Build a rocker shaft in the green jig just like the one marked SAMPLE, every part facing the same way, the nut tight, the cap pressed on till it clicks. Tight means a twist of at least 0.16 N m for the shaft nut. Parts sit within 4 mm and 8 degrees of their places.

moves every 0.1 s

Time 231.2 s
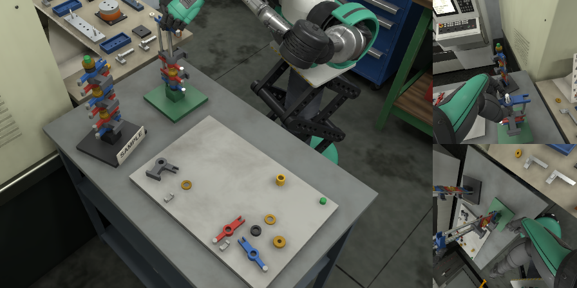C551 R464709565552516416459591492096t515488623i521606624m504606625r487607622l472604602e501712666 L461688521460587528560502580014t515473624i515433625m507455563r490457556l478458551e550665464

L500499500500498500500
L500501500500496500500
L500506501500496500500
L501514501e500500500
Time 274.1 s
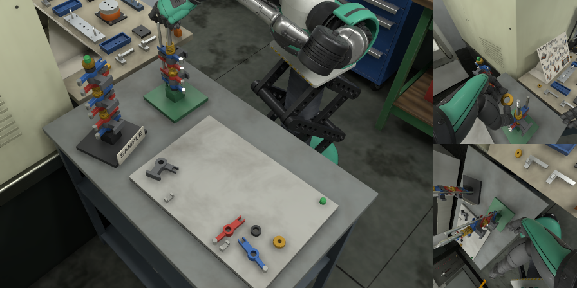C551 R464709565552516416459591492096t515488623i521606624m504606625r487607622l472604602e501713666 L461680514480588543592501540015t518475607i517434609m506455563r490457556l478458551e561664456

hold
hold
hold
hold
L499500507
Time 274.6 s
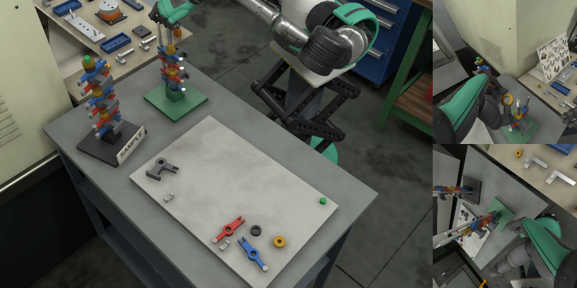C551 R464709565552516416459591492096t515488623i521606624m504606625r487607622l472604602e501713666 L461680514480588543591501540015t518475607i517434609m506455563r490457556l478458551e561664456

L497502514499500499500i501507497r500500501
L496502518t499497498m500501501l501501501
L496503516
L498506510499500500500
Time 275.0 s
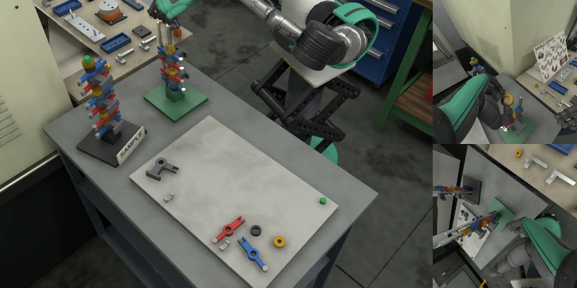C551 R464709565552516416459591492096t515488623i521606624m504606625r487607622l472604602e501713666 L459681521481589542592501540015t517475607i517434609m506455564r490457557l478459552e557663459

L500512503
L501517500m500500501r500500501
L501520499e503504495
L500518500
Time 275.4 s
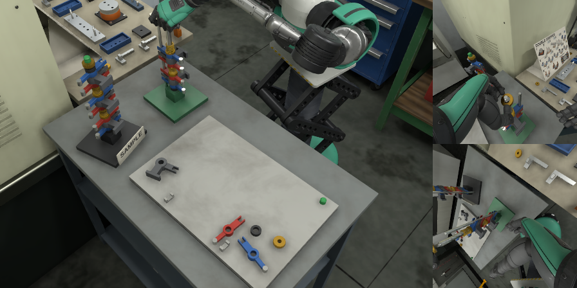C551 R464709565552516416459591492096t515488623i521606624m504606625r487607622l472604602e501713666 L459689521481589541592501540015t517475607i517434609m506456565r490457558l478459552e557665458

L500517500
L500524500
L501533500
L501534500
